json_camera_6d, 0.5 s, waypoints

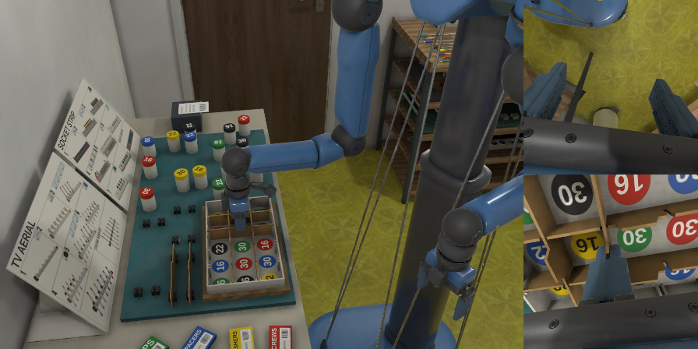R -60 143 1386, 2 78 62, 10 62 -78, 2. L 405 278 1119, 3 78 62, 54 51 -67, 94. Base. Camera 1042, -3 -78 -62
{"right": {"position": [-0.060, 0.143, 1.386], "rotation": [0.995, -0.082, 0.064, 0.102, 0.619, -0.779], "gripper": 0.002}, "left": {"position": [0.405, 0.278, 1.119], "rotation": [0.842, -0.358, 0.404, 0.539, 0.510, -0.670], "gripper": 0.094}, "base": [0.000, 0.000, 0.000]}

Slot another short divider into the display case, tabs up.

{"right": {"position": [-0.060, 0.149, 1.391], "rotation": [0.995, -0.080, 0.067, 0.102, 0.612, -0.784], "gripper": 0.018}, "left": {"position": [0.404, 0.278, 1.118], "rotation": [0.837, -0.360, 0.413, 0.547, 0.509, -0.665], "gripper": 0.094}, "base": [0.000, 0.000, 0.000]}
